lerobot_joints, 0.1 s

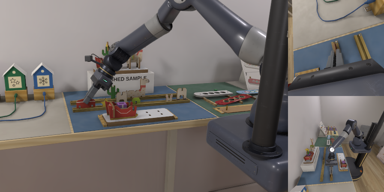R joints -38 63 60 45 42 98, 517 486 43, 0 59 -80, 100 0 0, 5. Torso joints 534. Base. Camera -540 629 371, 90 -32 -28, -33 -94 3
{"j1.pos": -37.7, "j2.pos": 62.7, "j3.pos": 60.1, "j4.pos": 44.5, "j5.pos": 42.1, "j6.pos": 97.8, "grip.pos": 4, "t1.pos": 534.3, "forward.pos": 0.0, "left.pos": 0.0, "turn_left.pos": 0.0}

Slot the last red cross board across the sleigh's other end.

{"j1.pos": -37.8, "j2.pos": 59.3, "j3.pos": 62.7, "j4.pos": 44.8, "j5.pos": 41.0, "j6.pos": 99.9, "grip.pos": 0, "t1.pos": 534.4, "forward.pos": 0.0, "left.pos": 0.0, "turn_left.pos": 0.0}
